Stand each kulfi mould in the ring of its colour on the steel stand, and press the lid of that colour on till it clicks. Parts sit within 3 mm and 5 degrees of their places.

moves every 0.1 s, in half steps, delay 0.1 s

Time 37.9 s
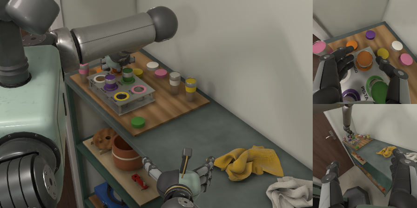C535 R507699473503529596599513493126t500425645i523574647m500574647r477574647e465724363 L454751679489565575599503512054t500537645i523465647m500465646r477465646e497659573

L426448505496510498500e475466537
L410452506497512497500
L400462508497512497500
L400478508495512496500
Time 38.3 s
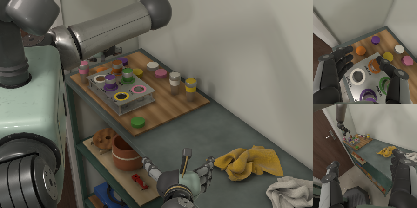C535 R507699472503529596599513493126t500425645i523574647m500574647r477574647e466724363 L438740680496567574600502504057t500538645i523464647m500463646r477463646e489653584

L409494508495512496500
L434510506497510497500e447514555
L466520503499506497500e468514534
L486514498500504500500e485508515
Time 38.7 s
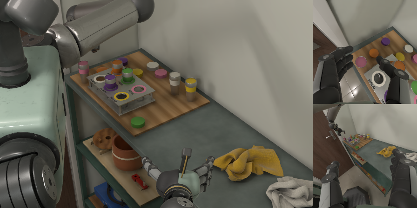C535 R507699473503530596599512493126t500425645i523574647m500574647r477574647e466724363 L422741682503569572600499496057t500538645i523464647m500463646r477463646e479656596

Le497502503
L502498496500500500500
L499498497
L497502497
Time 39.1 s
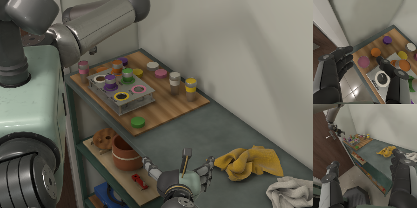C535 R507699472503529596599513493126t500425645i523574647m500574647r477574647e466724363 L421742682504569572600500495057t500538645i523464647m500463646r477463646e478656597

L499510497
L501520498
L499530497
L498538495
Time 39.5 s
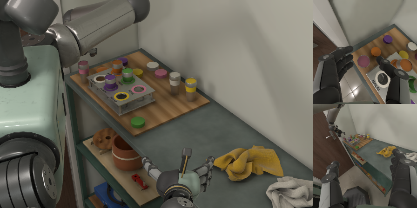C535 R507699473503529596599513493126t500425645i523574647m500574647r477574647e466724363 L421744682504569572600500495057t500538645i523464647m500463646r477463646e478657597

L497540497498498499500
L499538497t500498500i500502500m500502500r500502500
L499528497500500500500i500501500m500501500r500501500
L499518497t500493499i500504500m500504500r500503500
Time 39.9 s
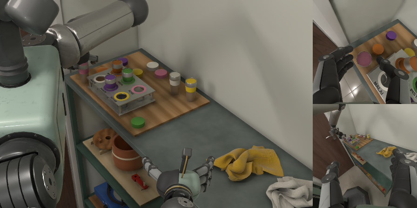C535 R507699473503529596599513493126t500425645i523574647m500574647r477574647e466724363 L421754681503570571600499496056t500538645i523464647m500464647r477464646e476661599

Lt500499500i500501500m500501500r500501500
Lm500501500r500501500
hold
Lt500496500i500504500m500503500r500503500
Lt500492500i500507500m500507500r500507500
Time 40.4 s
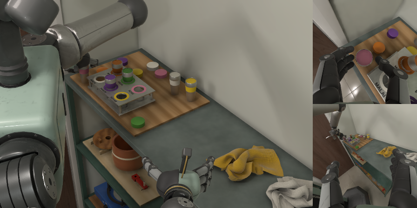C535 R507699473503529596599513493126t500425645i523574647m500574647r477574647e466724363 L421756681503570572600500495052t500535645i523466647m500465647r477465646e476662599

Lt500493500i500510500m500510500r500510500
Lt500495500i500505500m500505500r500505500
Lt500495500i500505500m500505500r500505500
Lt500495498i500502499m500503499r500502499
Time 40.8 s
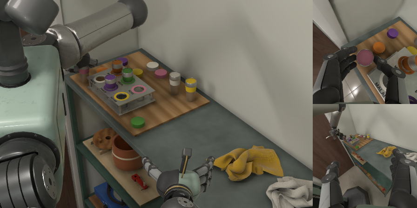C535 R507699473503530596599513493126t500425645i523574647m500574647r477574647e466724363 L421756681503570572600500496039t500529645i523474647m500472647r477473646e476662599

Lt500484495i500508498m500509498r500507498
Lt500476491i500512497m500515496r500511497
Lt500479493
Lm500519495r500509498
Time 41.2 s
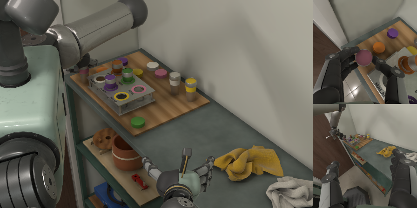C535 R507699473503529596599513493126t500425645i523574647m500574647r477574647e466724363 L421756681503570572600500496036t500524644i523481645m500470647r477477645e476662599

Lt500485495i500501500m500516496r500508498
Lt500488497i500500501m500514497r500507499
Lt500490497i500498501m500512497r500505499
L499488497t500492498i500497501m500511497r500504499
